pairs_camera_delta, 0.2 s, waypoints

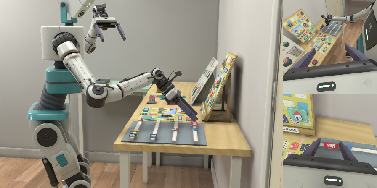R 246 102 1578, 69 72 4, -13 18 -97, 82. L -162 -324 1983, 39 76 -52, -87 11 -49, 128. Base. Camera 1236, 0 -98 -18

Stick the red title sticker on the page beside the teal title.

R: position x=+0 y=+9 z=-9 rotation rx=-0.1 ry=+0.2 rz=+0.1 | L: position x=+0 y=+0 z=+0 | base forward=+0 left=+0 turn_left=+0.0
